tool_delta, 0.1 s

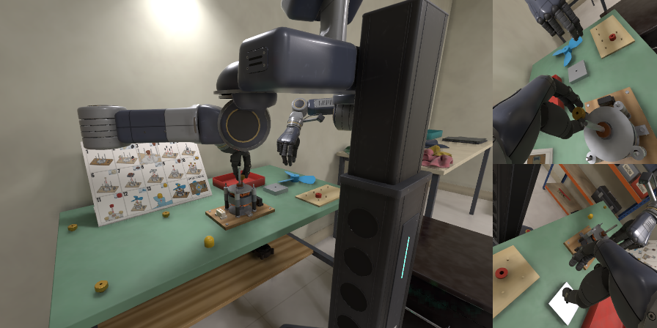R 179 236 923, 0 100 0, -55 0 -84, 40, tips 15 19 124, 24 74 125, 6 74 125, -10 41 66, -21 39 59. L -22 259 816, 4 100 0, -66 3 -75, 17, tips 15 -28 125, 24 -60 126, 6 -60 125, -10 -43 56, -22 -42 51. Base. Camera 388, 0 26 97, 100 2 0

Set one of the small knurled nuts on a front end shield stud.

R500500500500500500499t500500500i500500500m500500500r500500499l501500500 L502499501500500500485t502486496i498510497m500504498r500500500l500500500 B500500500
